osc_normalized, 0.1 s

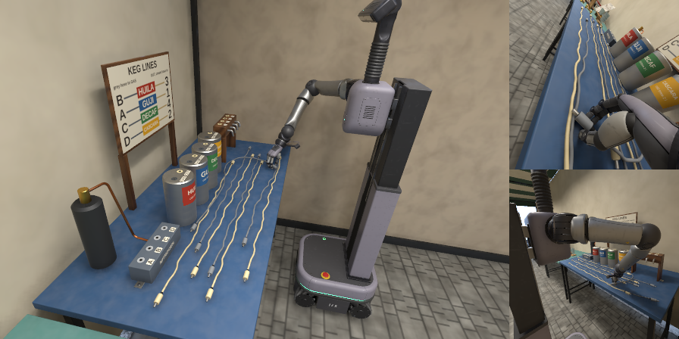R 431 -81 15, 3 2 -100, 58 81 4, 19, tips 13 24 105, 20 56 106, 6 55 105, -8 34 56. Base. Camera 310 1262 726, 14 -86 -48, -98 -19 5

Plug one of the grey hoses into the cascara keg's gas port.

[0.000, 0.000, 0.000, 0.000, 0.000, 0.000, 0.53, 0.000, 0.000, 0.000, 0.000, 0.000, 0.000, 0.000, 0.000, 0.000, 0.000, 0.000, 0.000, 0.000, 0.000, 0.000]
